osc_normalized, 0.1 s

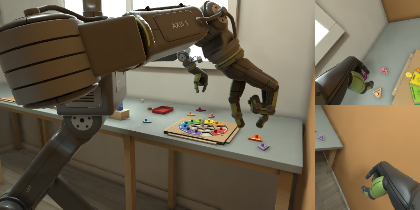R 426 -309 222, 1 0 -100, 100 0 1, 13, tips 15 27 124, 15 67 125, 7 44 74, -10 40 66, -22 39 60. L 450 485 152, 1 -1 -100, -85 -53 0, 13, tips 15 -27 124, 15 -67 126, 6 -44 74, -10 -40 66, -21 -40 59. Base. Camera 239 -786 372, -2 97 -23, 100 2 0

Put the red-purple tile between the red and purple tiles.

[0.000, 0.000, 0.000, 0.000, 0.000, 0.000, 0.73, 0.000, 0.000, 0.000, 0.000, 0.000, 0.000, 0.000, 0.000, 0.000, 0.000, 0.000, 0.000, 0.000, 0.000, 0.000, 0.028, 0.163, -0.086, -0.009, 0.007, 0.147, 0.73, 0.000, 0.000, 0.000, 0.000, 0.000, 0.000, 0.000, 0.000, 0.000, 0.000, 0.000, 0.000, 0.000, 0.000, 0.000, 0.000, 0.000, 0.000]
